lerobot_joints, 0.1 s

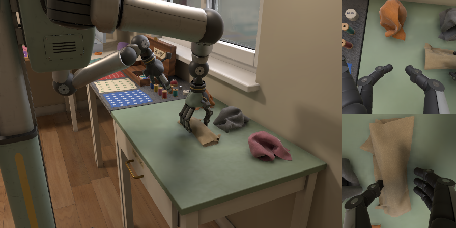R joints 79 5 -108 72 -68 -4 -22, 525 2 796, -1 1 -100, -100 0 1, 62, tips 0 -41 145, 23 39 147, 0 39 146, -23 39 146. L joints -5 12 -16 128 37 -91 72, 495 230 891, 50 0 -87, 0 -100 0, 26, tips 0 23 145, 23 -103 129, 0 -21 147, -23 -102 129. Torso joints 773. Base. Camera -33 -996 1327, 38 84 -39, 91 -41 -1
{"right_j1.pos": 79.1, "right_j2.pos": 5.0, "right_j3.pos": -108.0, "right_j4.pos": 72.0, "right_j5.pos": -68.4, "right_j6.pos": -4.1, "right_j7.pos": -22.0, "right_grip.pos": 49, "right_thumb_x.pos": 0.0, "right_thumb_y.pos": -40.8, "right_thumb_z.pos": 145.1, "right_index_x.pos": 23.0, "right_index_y.pos": 39.0, "right_index_z.pos": 146.6, "right_middle_x.pos": 0.0, "right_middle_y.pos": 39.1, "right_middle_z.pos": 146.3, "right_ring_x.pos": -23.0, "right_ring_y.pos": 39.0, "right_ring_z.pos": 146.3, "left_j1.pos": -5.0, "left_j2.pos": 12.2, "left_j3.pos": -15.7, "left_j4.pos": 127.9, "left_j5.pos": 37.4, "left_j6.pos": -91.4, "left_j7.pos": 72.4, "left_grip.pos": 21, "left_thumb_x.pos": 0.0, "left_thumb_y.pos": 22.6, "left_thumb_z.pos": 144.9, "left_index_x.pos": 23.0, "left_index_y.pos": -102.9, "left_index_z.pos": 128.9, "left_middle_x.pos": 0.0, "left_middle_y.pos": -21.0, "left_middle_z.pos": 146.6, "left_ring_x.pos": -23.0, "left_ring_y.pos": -102.2, "left_ring_z.pos": 129.3, "t1.pos": 773.1, "forward.pos": 0.0, "left.pos": 0.0, "turn_left.pos": 0.0}

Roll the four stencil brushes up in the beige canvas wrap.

{"right_j1.pos": 80.7, "right_j2.pos": 5.8, "right_j3.pos": -106.8, "right_j4.pos": 74.2, "right_j5.pos": -70.2, "right_j6.pos": -3.6, "right_j7.pos": -20.7, "right_grip.pos": 52, "right_thumb_x.pos": 0.0, "right_thumb_y.pos": -42.1, "right_thumb_z.pos": 145.1, "right_index_x.pos": 23.0, "right_index_y.pos": 40.2, "right_index_z.pos": 146.6, "right_middle_x.pos": 0.0, "right_middle_y.pos": 40.4, "right_middle_z.pos": 146.3, "right_ring_x.pos": -23.0, "right_ring_y.pos": 40.9, "right_ring_z.pos": 146.3, "left_j1.pos": -5.0, "left_j2.pos": 12.2, "left_j3.pos": -15.7, "left_j4.pos": 127.9, "left_j5.pos": 37.4, "left_j6.pos": -91.4, "left_j7.pos": 72.4, "left_grip.pos": 21, "left_thumb_x.pos": 0.0, "left_thumb_y.pos": 22.7, "left_thumb_z.pos": 144.8, "left_index_x.pos": 23.0, "left_index_y.pos": -102.8, "left_index_z.pos": 129.0, "left_middle_x.pos": 0.0, "left_middle_y.pos": -21.3, "left_middle_z.pos": 146.6, "left_ring_x.pos": -23.0, "left_ring_y.pos": -101.9, "left_ring_z.pos": 129.4, "t1.pos": 773.1, "forward.pos": 0.0, "left.pos": 0.0, "turn_left.pos": 0.0}
